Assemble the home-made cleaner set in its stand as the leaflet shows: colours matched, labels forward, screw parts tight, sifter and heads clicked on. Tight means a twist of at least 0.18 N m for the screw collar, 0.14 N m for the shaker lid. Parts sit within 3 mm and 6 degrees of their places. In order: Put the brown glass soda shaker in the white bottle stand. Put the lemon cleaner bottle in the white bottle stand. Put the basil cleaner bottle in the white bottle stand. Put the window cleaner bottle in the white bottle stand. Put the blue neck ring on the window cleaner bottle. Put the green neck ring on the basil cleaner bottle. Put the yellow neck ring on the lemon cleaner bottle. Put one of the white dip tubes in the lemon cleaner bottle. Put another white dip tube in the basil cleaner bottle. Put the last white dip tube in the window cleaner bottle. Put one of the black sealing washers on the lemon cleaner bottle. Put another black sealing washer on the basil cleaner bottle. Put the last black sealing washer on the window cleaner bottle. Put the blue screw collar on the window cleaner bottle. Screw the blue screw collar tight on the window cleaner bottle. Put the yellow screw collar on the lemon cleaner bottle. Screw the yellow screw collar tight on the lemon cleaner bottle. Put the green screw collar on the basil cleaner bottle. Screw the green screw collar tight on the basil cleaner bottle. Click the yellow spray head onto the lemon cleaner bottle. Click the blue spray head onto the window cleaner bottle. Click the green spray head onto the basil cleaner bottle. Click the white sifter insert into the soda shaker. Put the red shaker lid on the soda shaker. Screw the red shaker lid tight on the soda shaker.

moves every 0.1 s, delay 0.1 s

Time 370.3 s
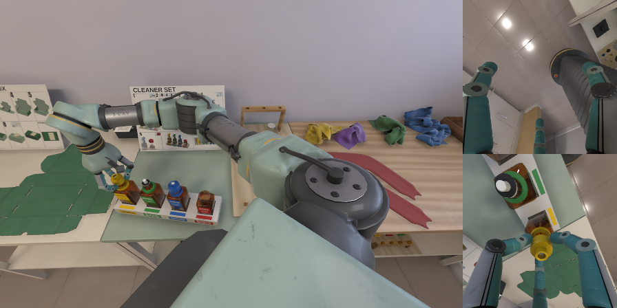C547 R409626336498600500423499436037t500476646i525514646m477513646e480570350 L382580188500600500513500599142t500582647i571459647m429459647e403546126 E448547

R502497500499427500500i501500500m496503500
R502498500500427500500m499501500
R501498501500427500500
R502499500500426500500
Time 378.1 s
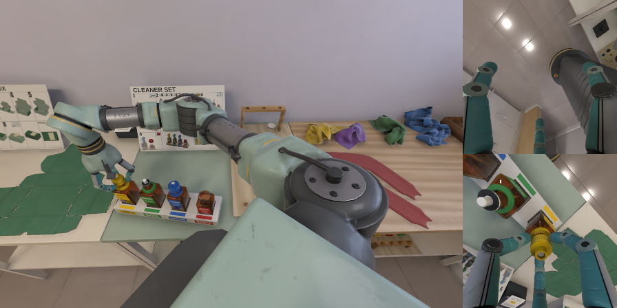C547 R410627336499600500408499462039t500474646i525515647m477513646e480571350 L382580188500600500513500599142t500582647i571459647m429459647e403546126 E448547

R502499501500428500500t500498500
R501499501500428500500t500498500m499501500
R502499500500428500500i500501500m499501500
R501498500500428500500t500499500
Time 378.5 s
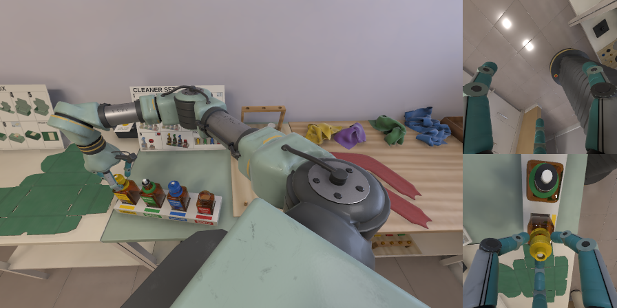C547 R410627336499600499462499407041t500472646i525514647m475514646e480566350 L382580188500600500513500599142t500582647i571459647m429459647e402546126 E448547

R502498500500427500500
R501499500499427500500i501500500
R502499500499428500500
R502499500499428500500
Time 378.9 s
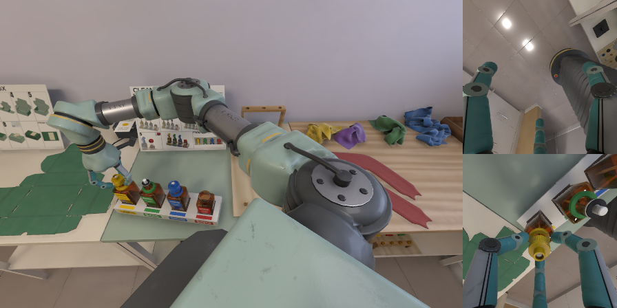C547 R410627336500600498540498408043t500471646i525515647m474515646e479561350 L382580188500600500513500599142t500582647i571459647m429459647e402546126 E448547

R502498500500428501500
R501498500500428501500
R501498500500428500500e495492496
R501499500500428500500
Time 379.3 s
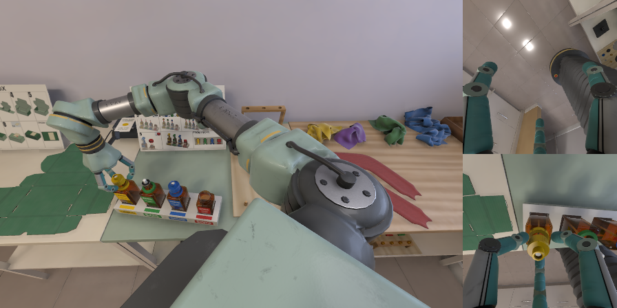C547 R410627336501600498593499464043t500471646i526515647m474515646e478557350 L382580188500600500513500599142t500582647i571459647m429459647e402546126 E448547

R502499500500427500500
R502498500500427500500
R502498500500427500500
R502499500500428500500
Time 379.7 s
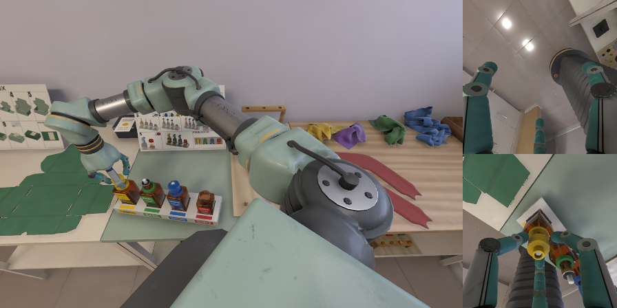C547 R410627336502600500591498541043t500471646i526515647m474515646e477554349 L382579188500600500513500599142t500582647i571459647m429459647e403545126 E448547

R501499500500428500500
R502499500500428500500
R502499500500428500500
R502498500499428500500
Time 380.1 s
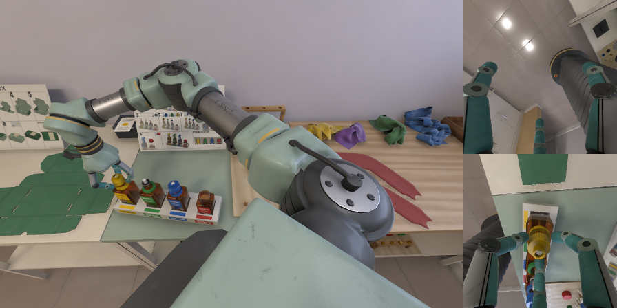C547 R410627336502600501535498594043t500471646i526515647m474515646e476551349 L382579188500600500513500599142t500582647i571459647m429459647e402545126 E448547

R502499500499427500500
R501498500500427500500
R502499500500427500500
R502499500500428500500
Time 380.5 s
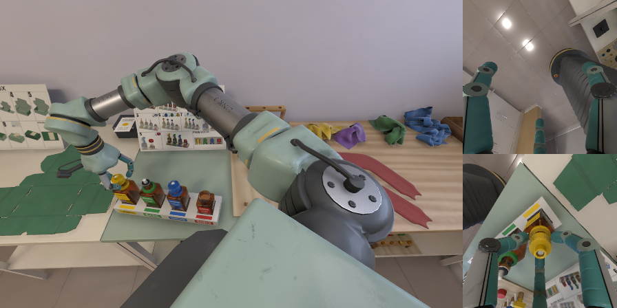C547 R409627336500600502457498590043t500471646i526515647m474515646e476548348 L382579188500600500513500599142t500582647i571459647m429459647e402545126 E448547

R502499500500439500500
R502498500500458500500
Rt500504500i496498500m504498500
R502499500500494500500
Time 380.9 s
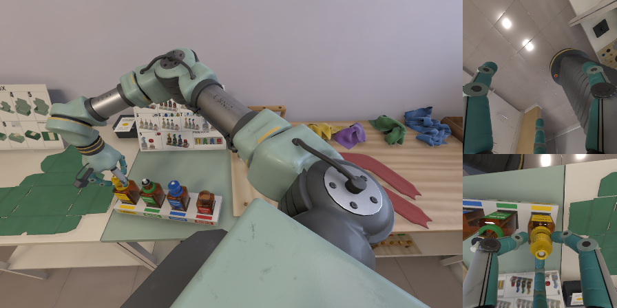C547 R410627336499600502412498548043t500471646i526515647m475515646e477546348 L382579188500600500513500599142t500582647i571459647m429459647e402545126 E448547

Rt500504500i496498500
R501499500500502500500t500504500i498499500m504498500
Rt500504500i500500499m504498500
Rt500504500i500500499m504498500
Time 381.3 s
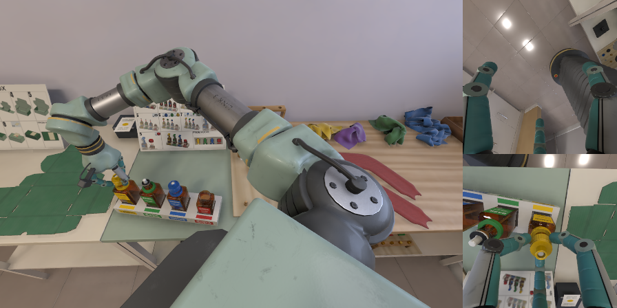C547 R410627336499600502411499546033t500476646i523513647m479512646e476546348 L382580188500600500513500599142t500582647i571459647m429459647e402545126 E448547

Rt500502500m499500500
Rt500503499i493496498m505497498
R502499500500504500500t500508497i487493496m511493495
R502499500500523500500t500511495i483491493m515491492
